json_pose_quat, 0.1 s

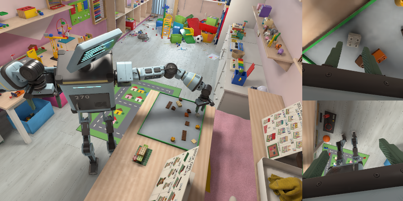R 400 -164 425, 0 0 -100, 0 -100 0, 110. L 169 839 69, -1 -1 -100, 21 -98 1, 43. Base. Camera 1150 167 1081, -73 19 -65, 19 98 8
{"right": {"position": [0.400, -0.164, 0.425], "rotation": [0.001, -1.000, 0.000, -0.001], "gripper": 0.110}, "left": {"position": [0.169, 0.839, 0.069], "rotation": [0.004, 0.994, 0.107, -0.005], "gripper": 0.043}, "base": [0.000, 0.000, 0.000]}

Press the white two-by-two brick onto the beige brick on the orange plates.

{"left": {"position": [0.170, 0.839, 0.069], "rotation": [0.002, 0.994, 0.107, -0.005]}}
